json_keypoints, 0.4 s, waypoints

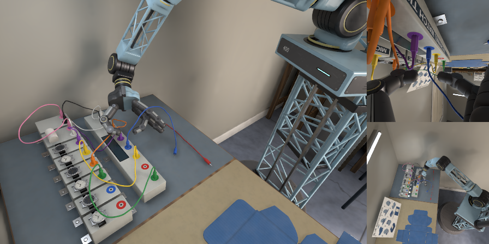R 786 77 104, -4 85 -53, -100 -5 0, 37, tips 0 -31 157, 30 124 157, 0 29 160, -30 124 157. Base. Camera 756 662 612, -22 -76 -61, -97 21 9
{"arm": {"points": [790.3, -24.6, 168.1, 814.5, 78.1, 104.3, 757.1, 75.5, 104.1], "thumb": [0.0, -31.4, 157.1], "index": [30.3, 124.3, 157.4], "middle": [0.0, 29.2, 159.8], "ring": [-30.3, 123.5, 157.2]}, "base": [0.0, 0.0, 0.000]}

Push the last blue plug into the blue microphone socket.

{"arm": {"points": [790.2, -20.6, 219.5, 814.7, 60.5, 129.8, 758.1, 57.7, 129.8], "thumb": [0.0, -30.7, 158.3], "index": [30.3, 124.4, 157.3], "middle": [0.0, 28.8, 160.4], "ring": [-30.3, 124.3, 156.4]}, "base": [0.5, 0.0, 0.001]}
